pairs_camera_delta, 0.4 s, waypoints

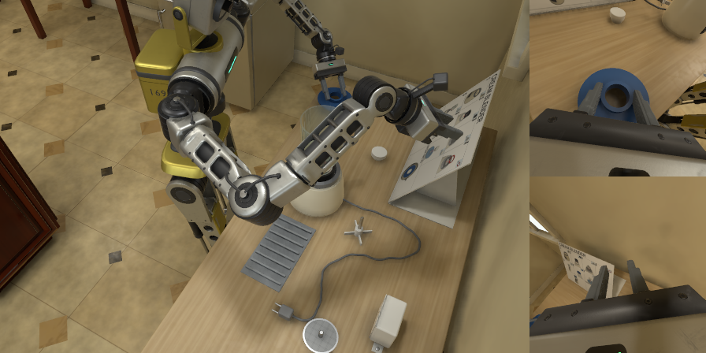R 375 -101 860, 86 21 47, 16 76 -63, 34. L 256 -293 1534, 24 97 -1, -96 23 -18, 53. Base. Camera 1047, -1 -64 -77

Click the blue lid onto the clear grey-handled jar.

R: position x=+0 y=+0 z=+0 | L: position x=+1 y=-28 z=-37 rotation rx=-0.1 ry=+0.1 rz=+0.0 grip=-12 | base forward=+0 left=+0 turn_left=+0.0
